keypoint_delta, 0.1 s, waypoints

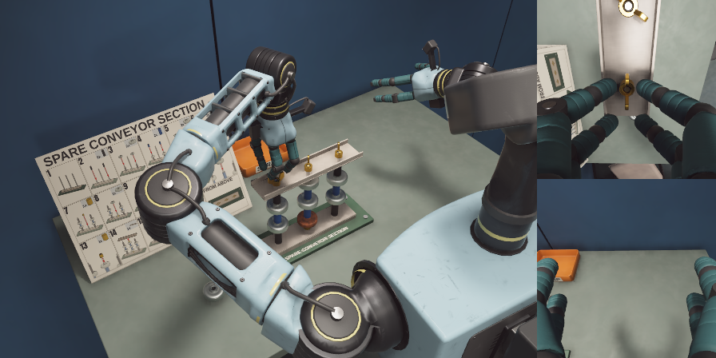R 281 656 1031, -47 44 77, 85 1 52, 112, tips 19 -66 131, 19 66 131, -19 66 131, -19 -66 131. L -11 681 778, 0 100 1, 52 0 -85, 16, tips 18 16 131, 19 -16 131, -19 -15 131, -19 16 131. Base. Camera 941, -2 68 74, 100 4 0

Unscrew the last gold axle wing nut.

R499500499501499502502498501t500500500i500500500m500500500r500500500 L501510500499499500499499500t500500500i500499500m500500500r500500500 B500500500
